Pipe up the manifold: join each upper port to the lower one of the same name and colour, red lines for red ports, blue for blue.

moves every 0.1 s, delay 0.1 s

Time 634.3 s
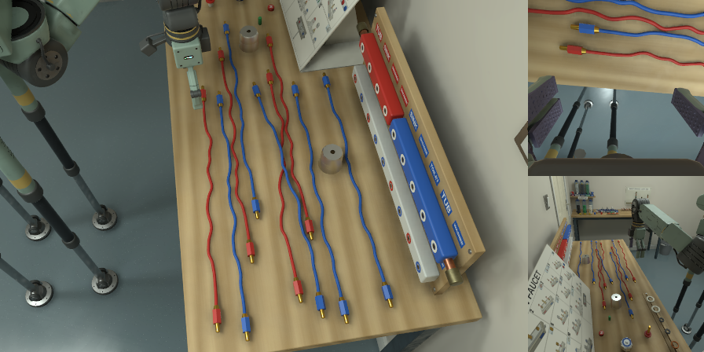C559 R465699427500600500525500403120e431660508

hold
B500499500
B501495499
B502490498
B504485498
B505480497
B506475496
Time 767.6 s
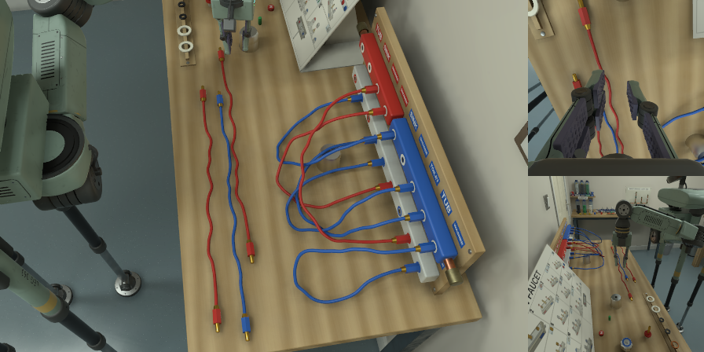C559 R486699461500600508600500496026e402665452

R478540537500487500500e479518502
R484538527500490500500
R490530517501493500500
R494520509
R498511504
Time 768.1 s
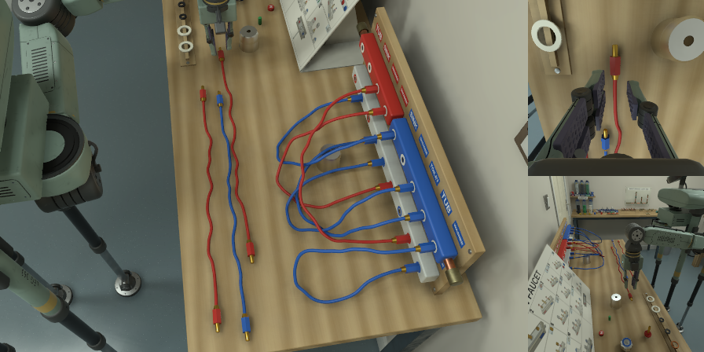C559 R477718477499600508599500515026e391673452

hold
R500500500
hold
R500500500500499500500
hold
hold
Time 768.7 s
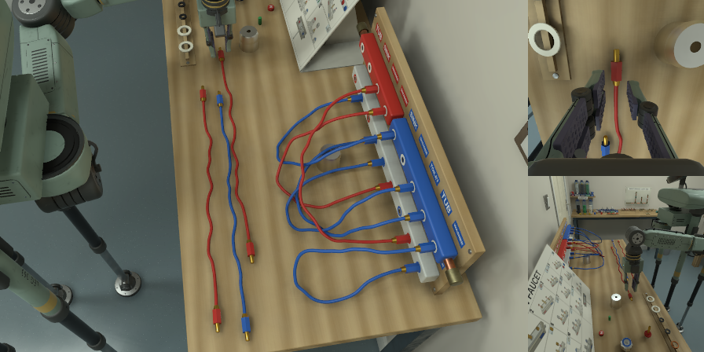C559 R476720477499600508599500516026e390674452

R500507500
R500515500
R500518500e498506501
R500517500
R500513499
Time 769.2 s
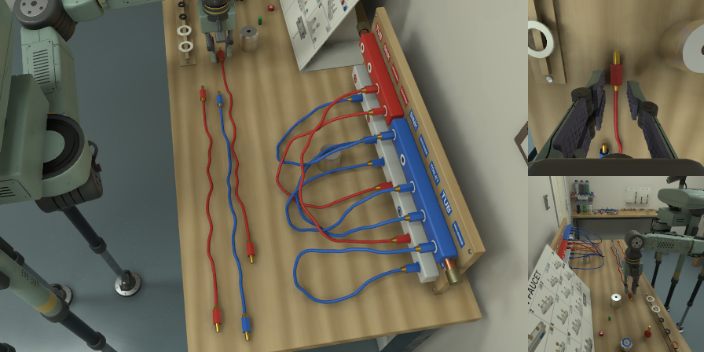C559 R476725477499600508599500516026e390676453

R500509499
R500505500
hold
hold
R501500501500500500474
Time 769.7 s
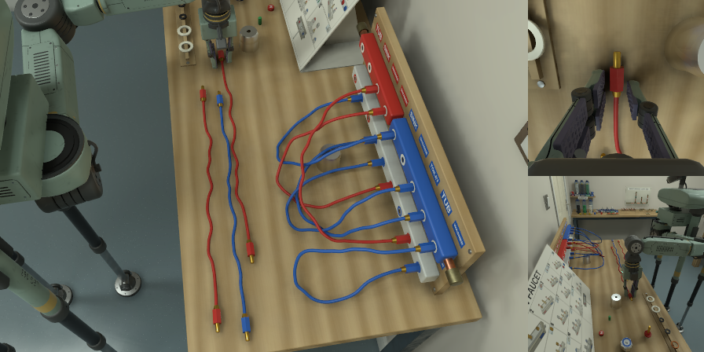C559 R476729477499600508599500516026e389678453

hold
R500500500
hold
hold
hold
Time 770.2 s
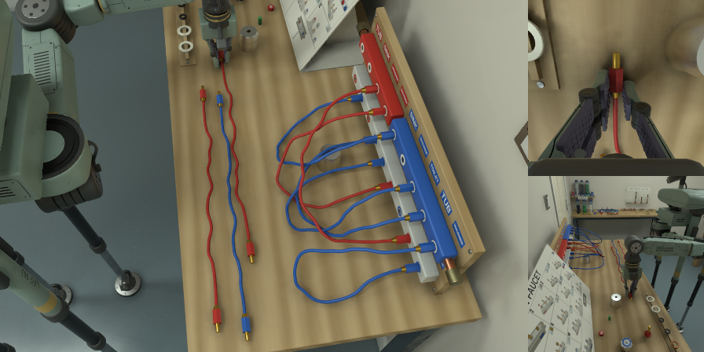C559 R476729477499600508599500516014e389679453

hold
hold
R502495499
R505484498
R512473495500506500500
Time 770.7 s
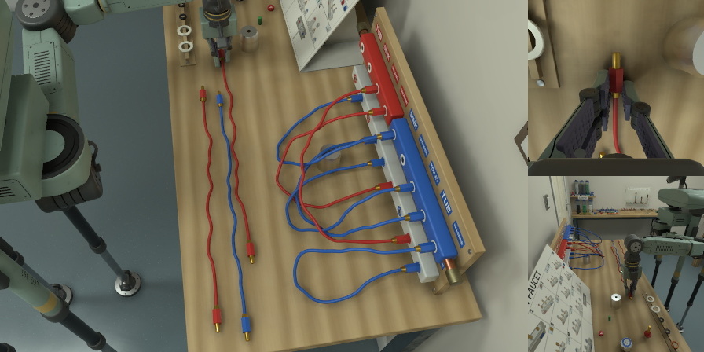C559 R477727477499600508599500516014e390678453

R521464491500516500500e520482500
R529463488500524501500e528481500
R535466484500529501500e533486501
R538474483500530500500e535492501
R539477483500531499500e535494500
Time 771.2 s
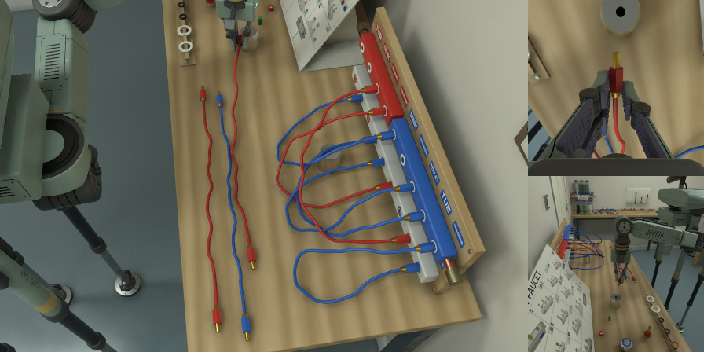C559 R492709471501600508597500477014e402670453

R537481484500530499500e533494498
R537482484500530500500e535495497
R537483483500530500500e537496496
R537483484500530499500e535495494
R539482483500531499500e538494491
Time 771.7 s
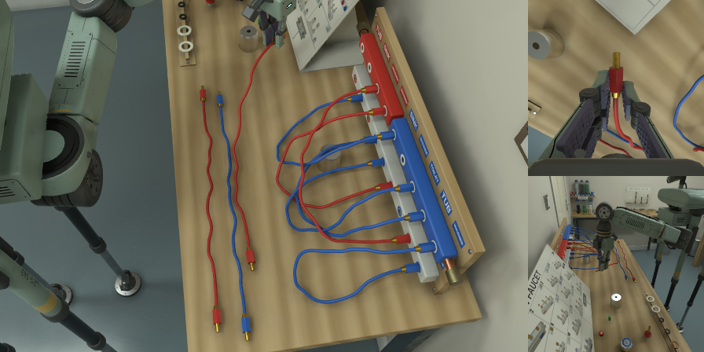C559 R512699462505600505569500428014e421667452

R540482482501530499500e540494488
R544483481501530499500e545494484
R547486480500529500500e549494479
R545493482500522500500
R536503488501511499500
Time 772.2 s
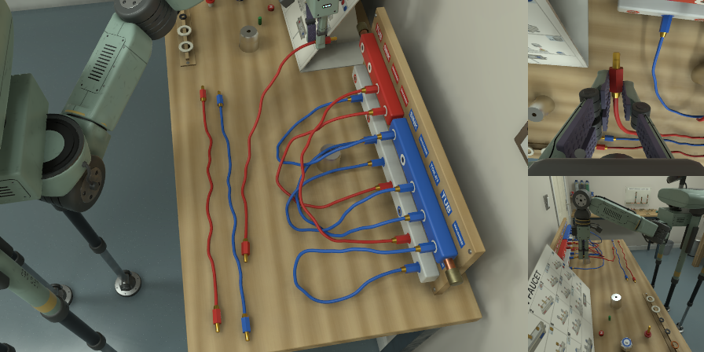C559 R536690452507600501521499402014e446664444

R524509495
R512510499
R505507500
hold
R500501500
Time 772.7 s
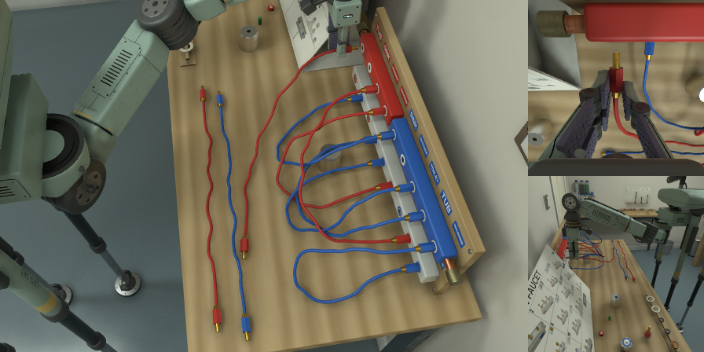C559 R545693450509600501515500401014e456666440

hold
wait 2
R503500501
R506501501
R508501501
R508500501500499500500
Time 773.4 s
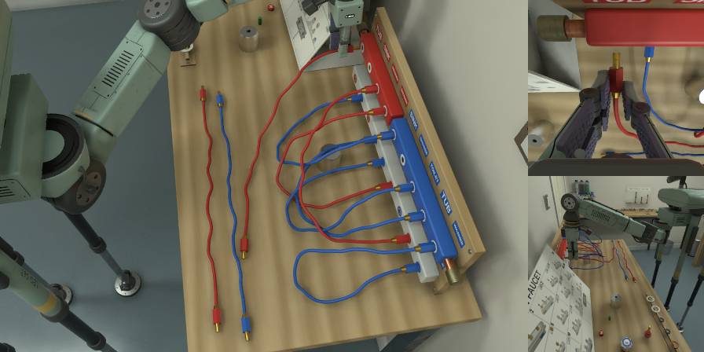C559 R547694450508600501516500401014e458666439

R508500501
R509500502501500499500
R511500502
R512501502500500498500
R511501501
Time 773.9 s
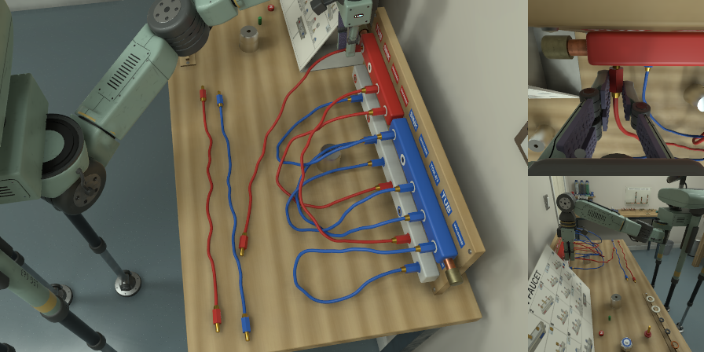C559 R551694451508600501516500401014e463666435

R509501501
hold
R508501501
R504500501501500498500
R500500500501500499500
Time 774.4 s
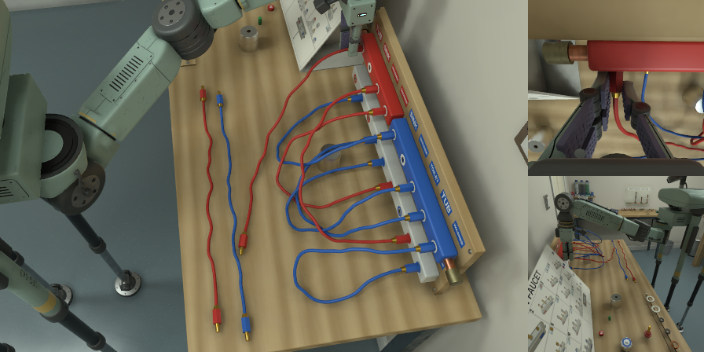C559 R552694451508600501517499401014e465666434

R499500500
hold
hold
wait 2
R499500500
hold
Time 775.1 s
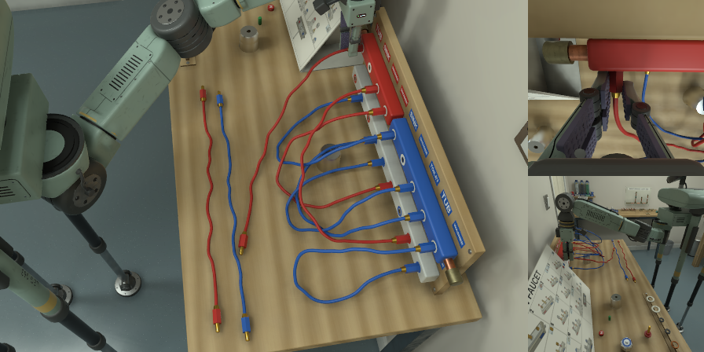C559 R552694451509600502517500401014e464666435

hold
R498500500500500501512
hold
hold
hold
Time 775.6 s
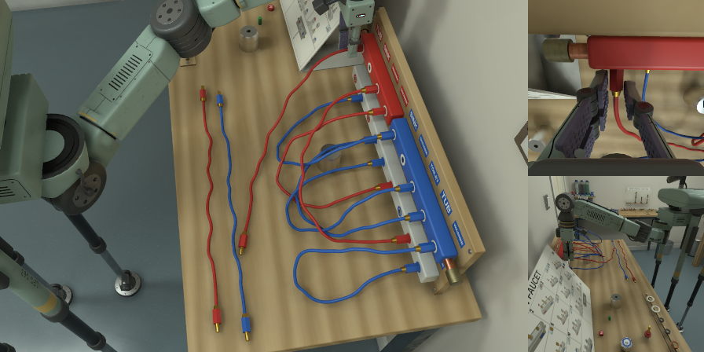C559 R551694451508600502517500401022e464666435

hold
hold
R497494499e496495500
R490484498e491488501
R480480491500504500500
R471485479499510500500
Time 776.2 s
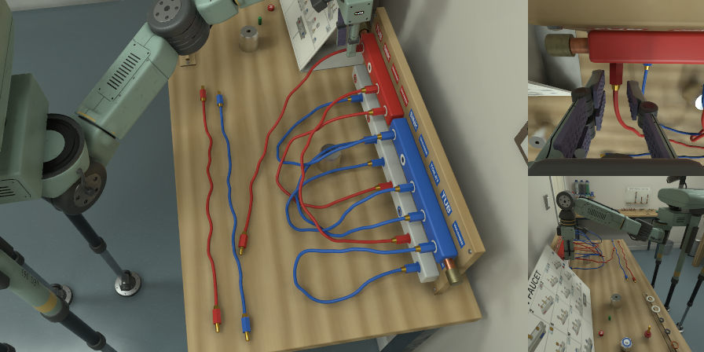C559 R549691450508600502517500401026e462664435

R467492464499517500500
R466500451500523500500e468503519
R468506444500527500500e475506515
R468508440499531501500e482510512
R469507441498532501500e486502507
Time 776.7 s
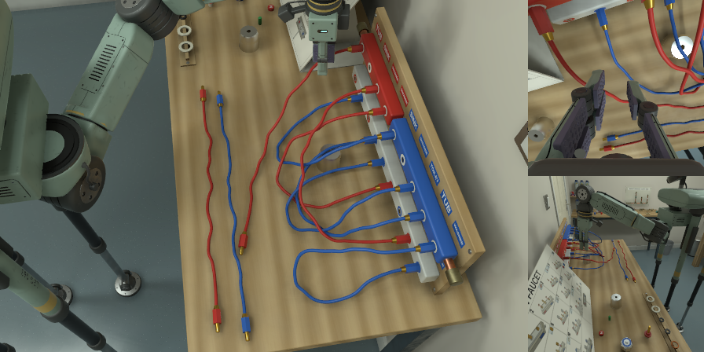C559 R533688429509600500482502402026e446664444

R470508441498533501500e488497504
R470508442499533501500e496501502
R471508444499533501500e504508501
R471508443498534500500e510511500
R471508443498534500500e514508497
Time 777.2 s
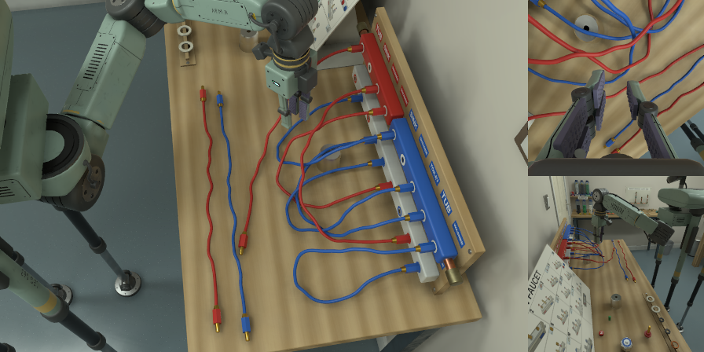C559 R516692398507600495429501429026e442665446

R471512443499533501500e511496494
R471519443499533501500e515497492
R472527447499531501500e521509494
R474538452498530501500e526520494
R480540463498525500500
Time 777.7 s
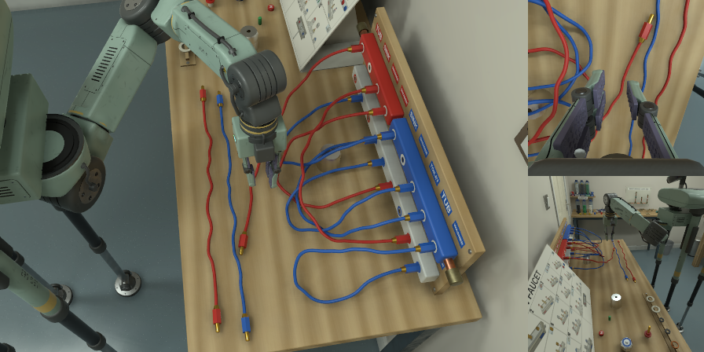C559 R501701368502600491402500483026e450667444

R485536473499519500500
R490527483499512500500
R494518490499506500500
R497509495
R499504499500501500500
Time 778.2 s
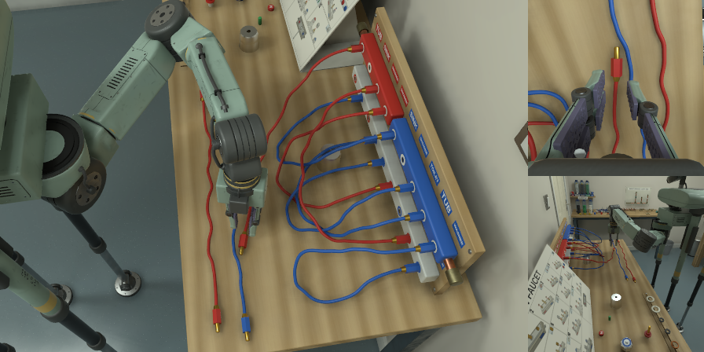C559 R494718355499599490401500513026e459676442

hold
hold
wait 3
R501500500
hold
hold
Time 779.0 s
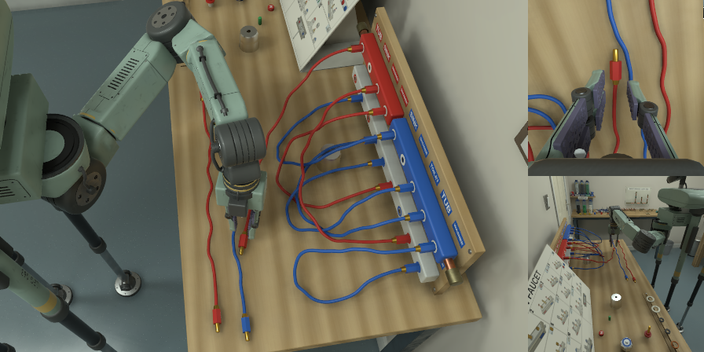C559 R494719354499599490401500514026e459677442

hold
R500510500505499500500e504492495
R500519501509499499500e508488491
R500519500507500499500
R500514500504500499500
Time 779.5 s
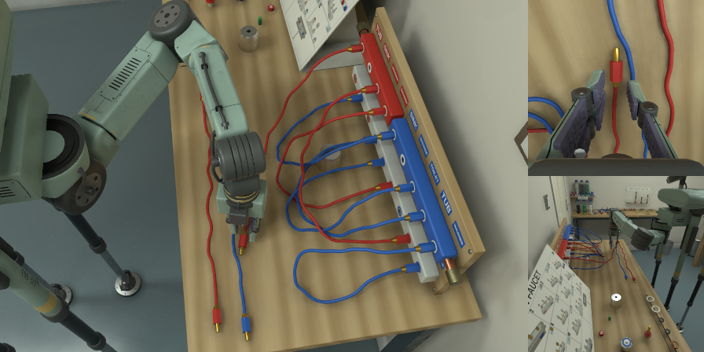C559 R494724354500600498401500513026e461674440

R503508500
R506503499500500500500
R506500499
R504500500499500500500
R503501501494500501500
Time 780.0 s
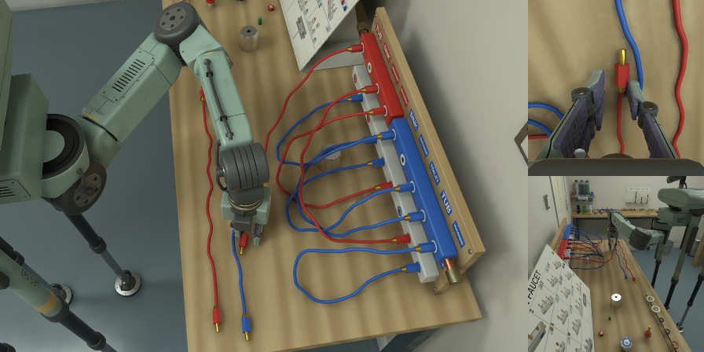C559 R496727354500600500401500513026e463675438

R502503501489500501500
R500504502486500502500
R500503502487500502500
R501502501492500501500
R500501500
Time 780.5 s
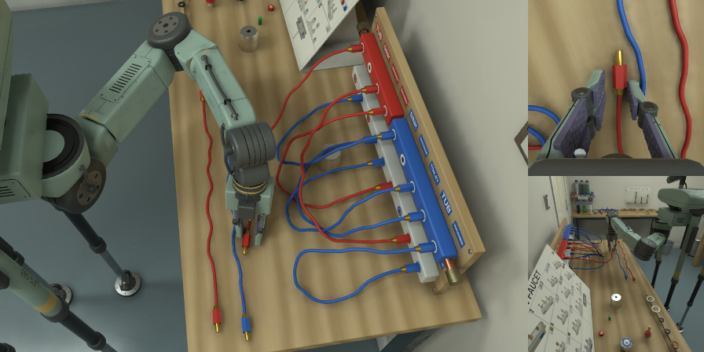C559 R496728355497598480401500513026e457686445

hold
hold
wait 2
R500501500
Re500497499
R500502500
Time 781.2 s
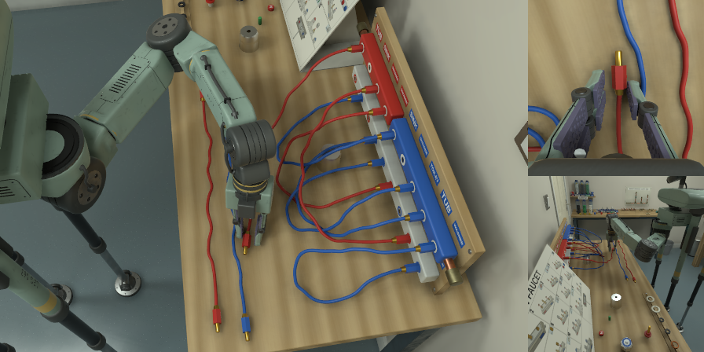C559 R496728355497598479401500513026e456688445

hold
hold
R500502500500500500474
hold
hold
R499501500500500501500
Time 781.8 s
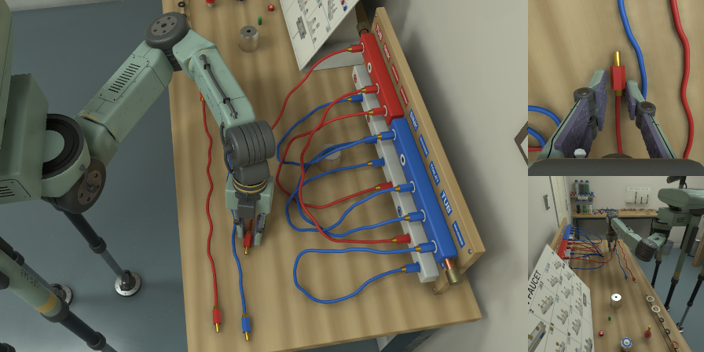C559 R497729355498598479401501513019e455687446

hold
hold
hold
hold
R500495501
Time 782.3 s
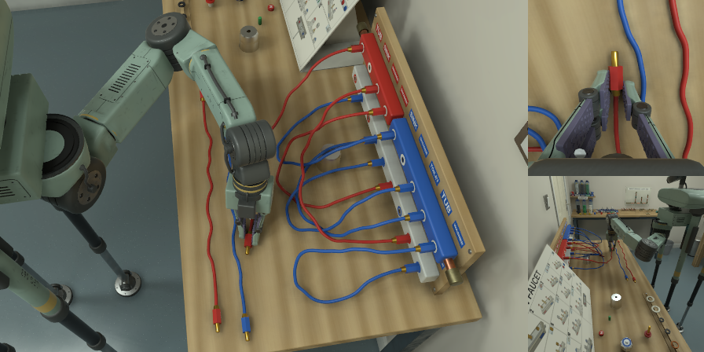C559 R496729355497598479401500513015e456687445

R501484501
R503469503500495500500e498481498
R505454505500486500500e493470499
R508447512500478500500e487466500
R513447522500473500500e481466501
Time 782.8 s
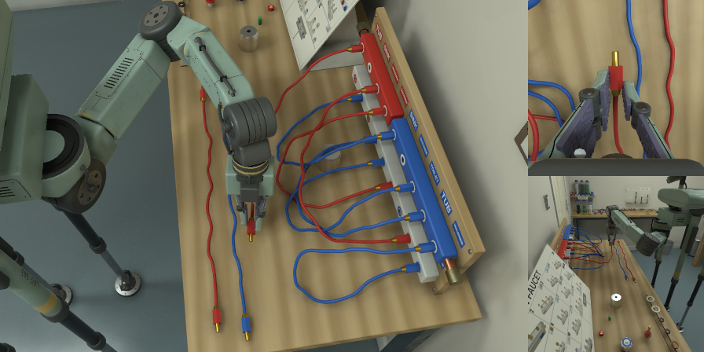C559 R498712357500598479400500499014e454679445

R517456532500471500500e476473503
R522467542500469500500e473479505
R524479547500469500500e473485506
R525487549500469500500e476488505
R524491549501469500500e479489503
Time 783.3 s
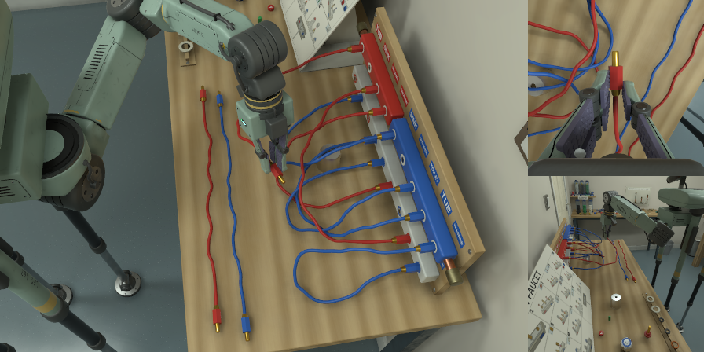C559 R509694378511598482416499445014e441666447

R524492550501469500500e482488501
R524493549501470500500e485489500
R524493550501469499500e490488498
R525493551501469500500e495489496
R527493553500469500500e504496497
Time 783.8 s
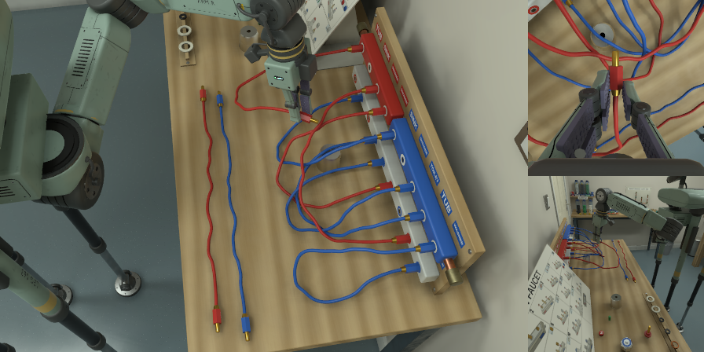C559 R522689405519598491461499408014e433660447

R529497551497471500500e513509500
R532505548493472500500
R532517536487477500500
R531530518480483498500
R527542499477491497500e511542510
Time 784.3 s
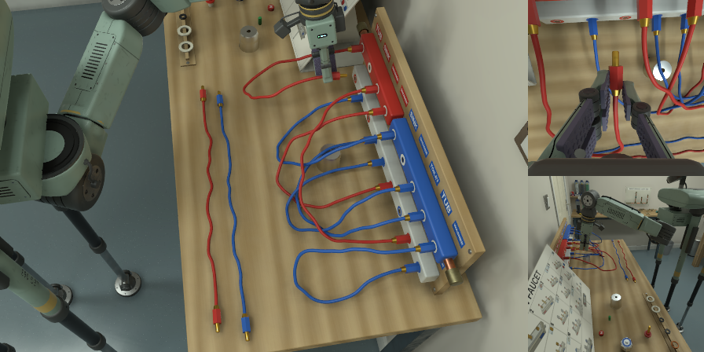C559 R538692429522596486510483402014e439664447

R524550486478497497500e509547509
R520548481484499497500e509541506
R514539483491500498500
R508525487
R504515492
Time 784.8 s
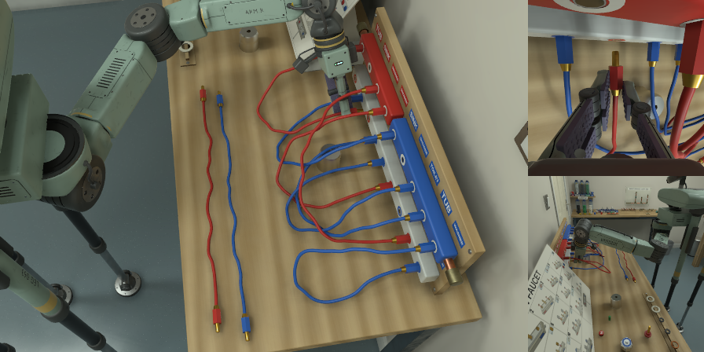C559 R548715423527587460514455412014e444685451

R502508496500500500500
hold
R500501499
hold
R500500500
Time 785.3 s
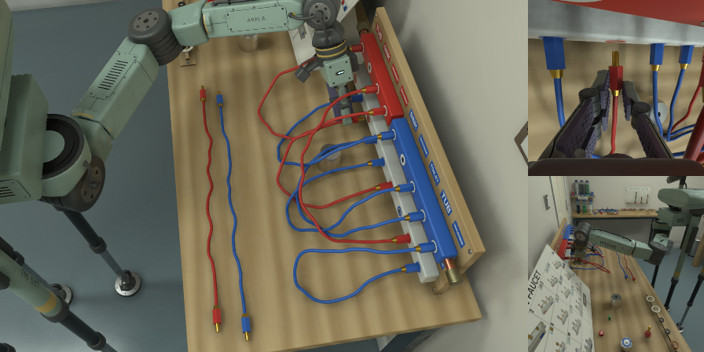C559 R549718421528587460514455412014e445688451

hold
R501499500
R504499501500501500500
R506500502
R508500501
R508500501
R509500501
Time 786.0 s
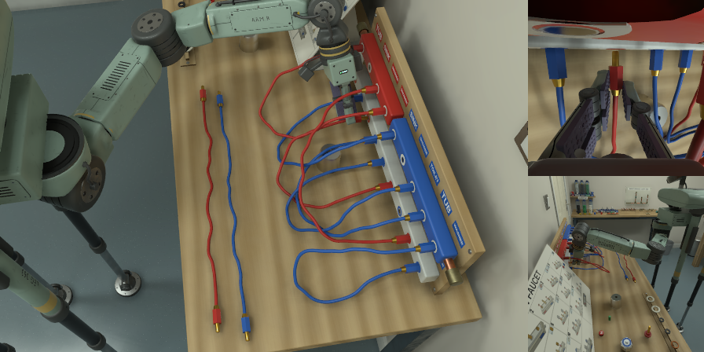C559 R552718422527587459513455412014e448688450

R509500501500500499500
R511500502500500498500
R511500502
R510500502
R508500501
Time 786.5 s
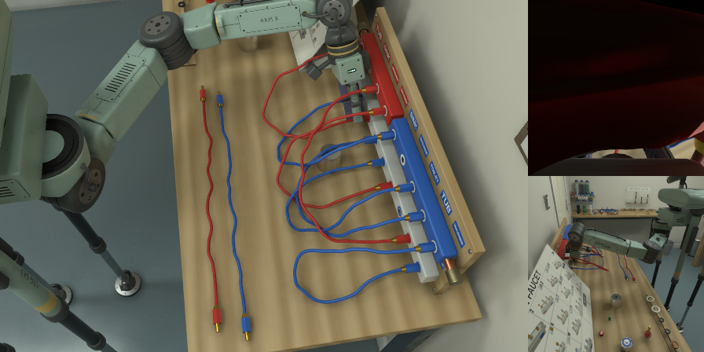C559 R556718423527587459513454412014e452688448

hold
R505500501
R500500500500499498500e494497503
R498499500500499499500
R498499500
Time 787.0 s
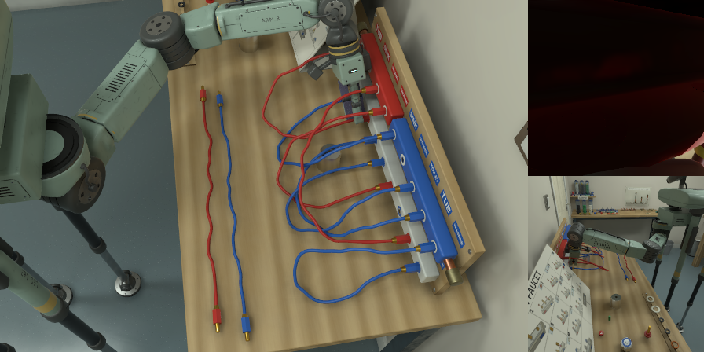C559 R556718423527587459513455412014e452688448

hold
hold
R500499500
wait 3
R499500500500500500512
hold
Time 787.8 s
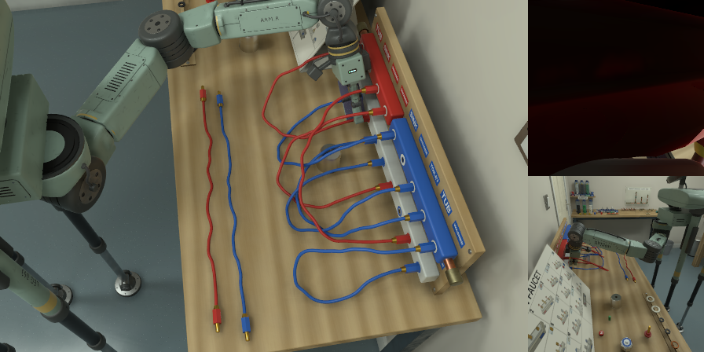C559 R556718423527587459513455412014e451687448

hold
hold
R498496502
R492487505
R484475510501500500500
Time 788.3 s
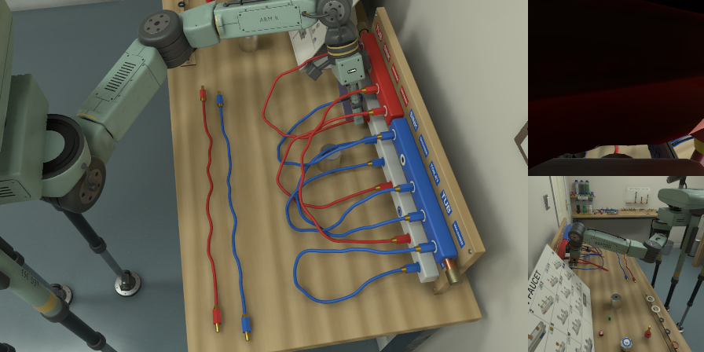C559 R555718423527587459513455412026e451687448

R477463515505500501500e485474503
R472455516512500502500
R471451513521500503500
R471455504526502504500
R471467485524505504500e486455489
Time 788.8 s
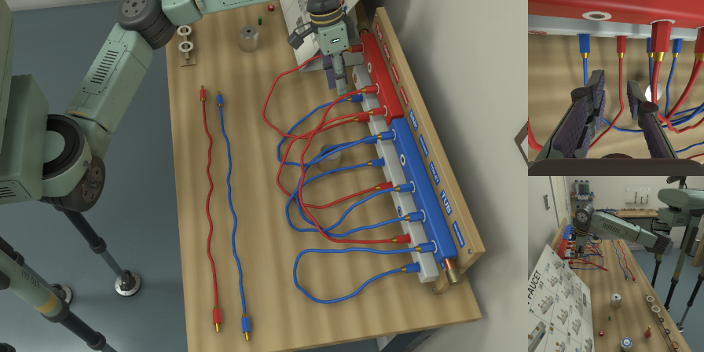C559 R543698430525594475515471405026e442672448

R472482466518508502500e486468492
R474495450510514501500e490484496
R477504442504519501500e498497499
R478509438501522501500e503502500
R479510439500523501500e508506500
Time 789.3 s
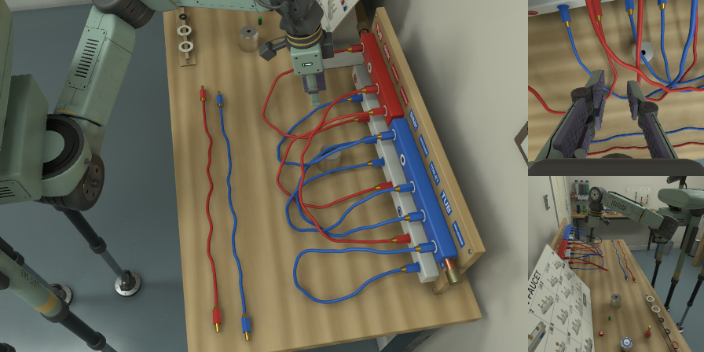C559 R528689410521598499495500400026e437658445

R479511438499525501500e513508499
R480511437498526500500e518508497
R480511438498526500500e522507494
R479511437499527501500e527506491
R479511437499527501500e531505487
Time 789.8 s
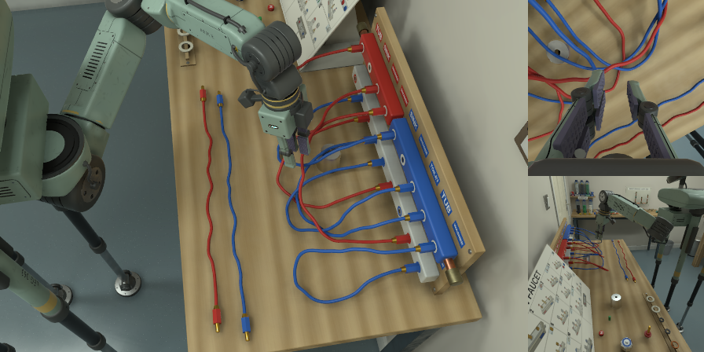C559 R517694377519598490451501413026e444660444

R480510439499526500500e533505484
R479510438499527500500e536504479
R479511439499525500500e537502475
R479513439499524500500e538502471
R479519441499523500500e538505468
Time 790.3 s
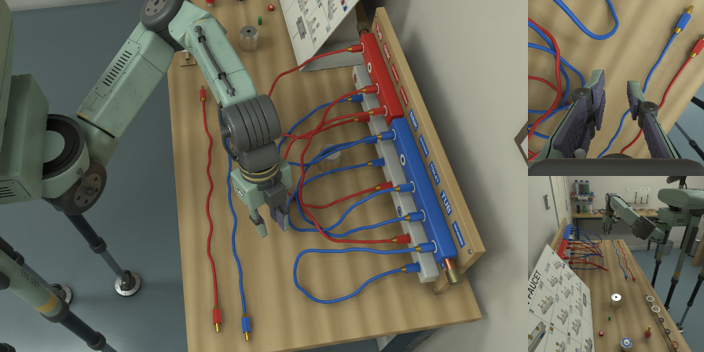C559 R505700343511598483415501447026e462661433

R481527446499522499500e534507468
R483531454500519499500
R487530467500514498500
R492525479499509498500
R496518489499505499500
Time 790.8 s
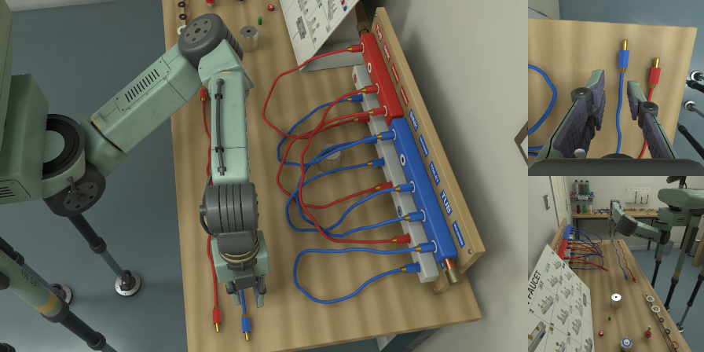C559 R496714316506598481402503481026e480665417

R499510495
R499504498
hold
hold
hold
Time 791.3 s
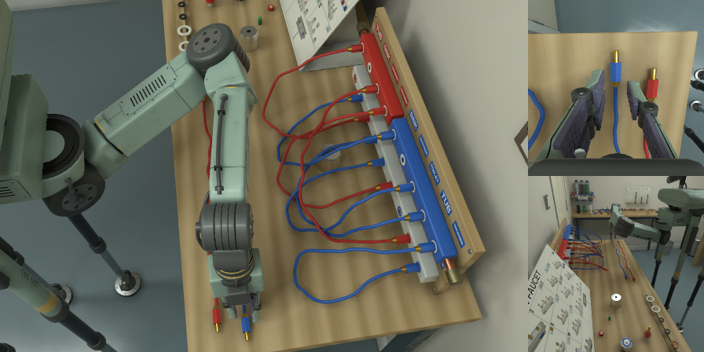C559 R494720313506598480401503486026e482667415

R501507500
R501515500500500499500e500502501
R501519500
R500517501
R500514501
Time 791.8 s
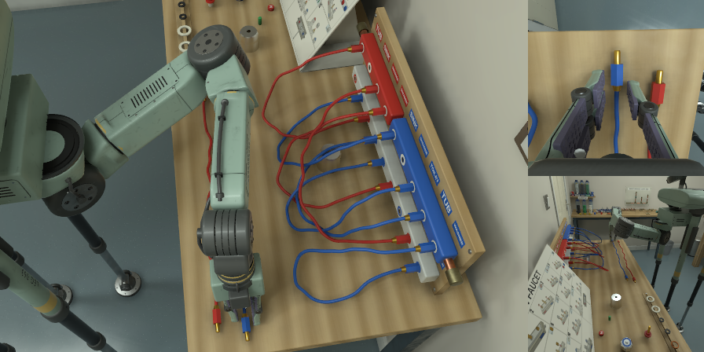C559 R495726313507598480401504486026e483668415

R501509500
hold
hold
hold
R500502500500501500474
hold
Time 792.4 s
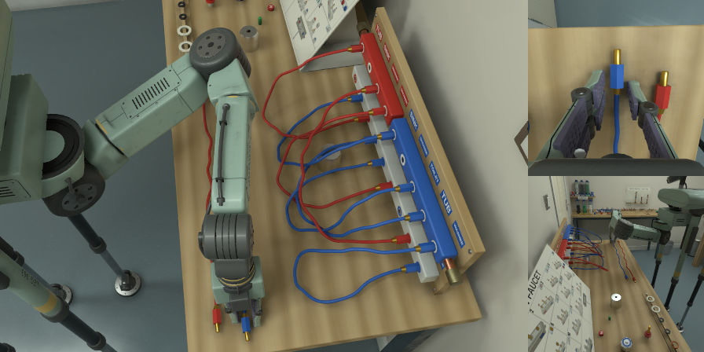C559 R495729313507598480401504486026e483670416

hold
hold
R498501499
hold
hold
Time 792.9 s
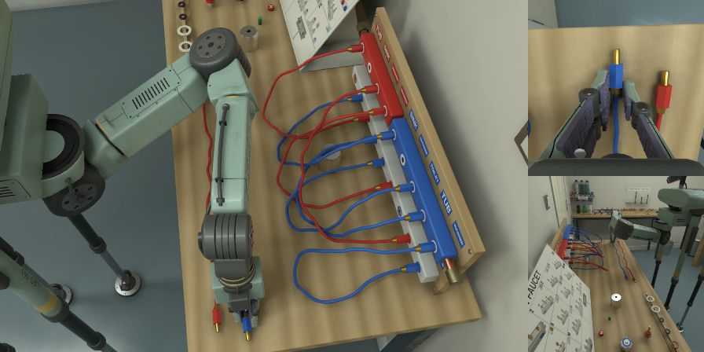C559 R495729313508598480401505487014e483670415

hold
R501495501
R503485503500499501500
R508471507500495501500e492487505
R514458512500487502500e489482506
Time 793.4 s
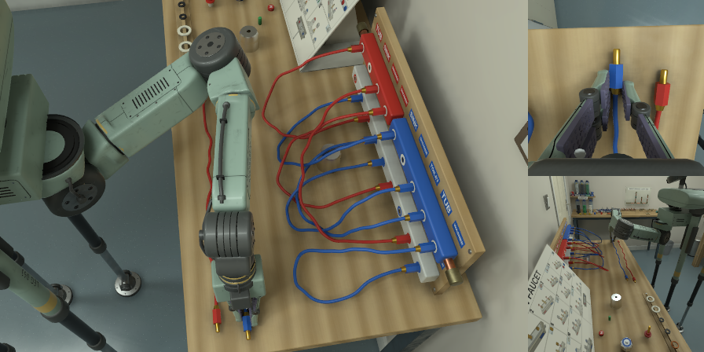C559 R496726314507598480401504486014e483670416

R520452517499479502500e492492506
R525451523499474502500e490491508
R528456529500471502500e490493509
R531464535500469501500e490496510
R532474539500469500500e485493513
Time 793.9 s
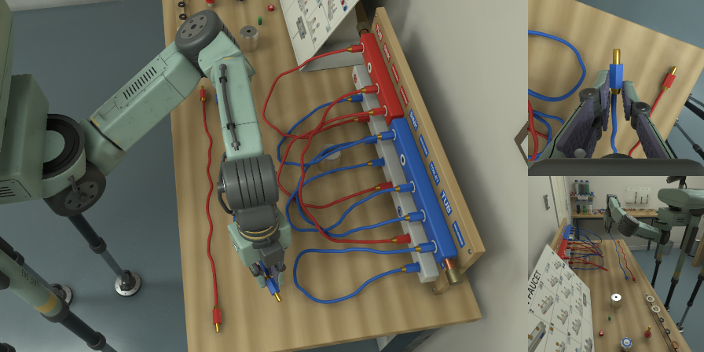C559 R507701325511598482414500449014e477664420

R533481541500470500500e482488513
R533486542501470500500e482487511
R533489544501470500500e484488509
R534490545500470499500e486489507
R536491547500469499500e488490505
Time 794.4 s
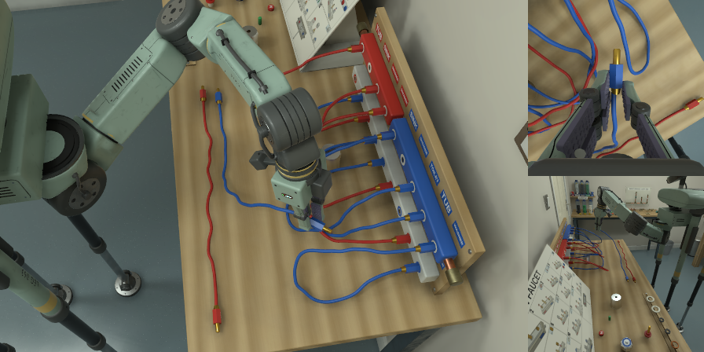C559 R525691347518598490456499410014e468659427

R538496545497470500500e493497504
R540504540492473500500e497507507
R539516529485478500500e500522513
R535530513478484498500e502539519
R528542496477491497500e502549520
